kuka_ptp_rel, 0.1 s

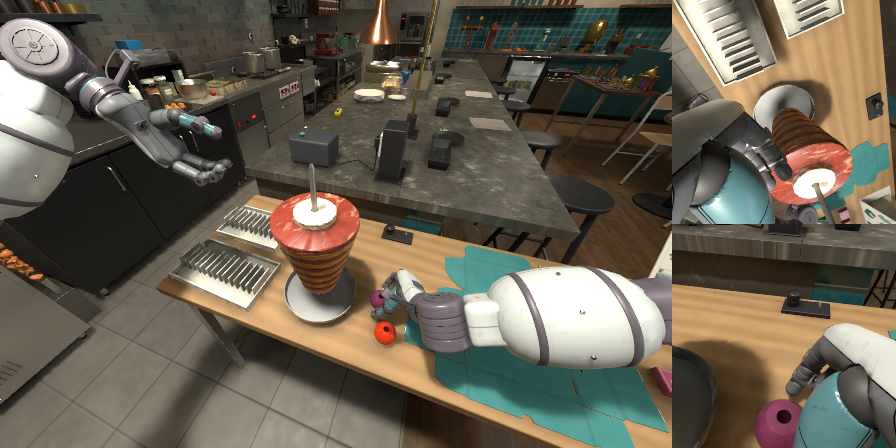R joints 109 51 -119 131 12 -65 138, 593 -83 29, 15 44 -88, 94 -34 0, 52, tips 21 9 153, 21 107 155, 9 54 92. L joints 74 59 -16 104 120 -100 131, 623 276 434, -8 -99 -8, 0 -8 100, 43, tips 22 -26 153, 30 -89 155, 6 -89 155. Torso joints 431. Base. Head 6 41. Camera 222 8 622, 75 8 -66, 10 -99 0

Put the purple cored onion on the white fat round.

R: GRIP(47.2)
R: SET_thumb({thumb_x 0.3, thumb_y 5.4, thumb_z 0.0})
R: SET_index({index_x 0.0, index_y -3.2, index_z 0.0})
L: GRIP(43.0)
